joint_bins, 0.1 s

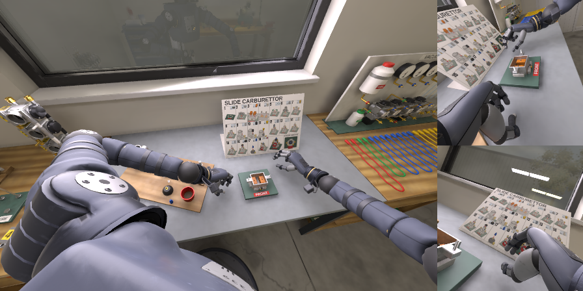R joints 65 22 -106 56 29 33 60, 625 24 47, 12 68 -72, 49 59 64, 23, tips 15 28 124, 23 65 125, 6 66 125, -10 41 66, -22 39 59. L joints 33 69 -77 131 16 -41 78, 371 173 28, -5 -30 -95, -98 20 -1, 13, tips 18 -27 107, 18 -66 108, 6 -44 74, -10 -40 66, -21 -39 59. Torso joints 722. Base. Head 32 48. Camera 117 42 632, 56 36 -74, 54 -84 0

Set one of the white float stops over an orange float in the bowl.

128 128 128 128 128 128 128 61 128 128 128 128 128 128 128 128 128 128 128 128 128 128 128 128 128 128 128 128 128 128 33 128 129 130 128 126 130 128 128 128 128 128 128 128 128 128 128 128 128 128 128 128
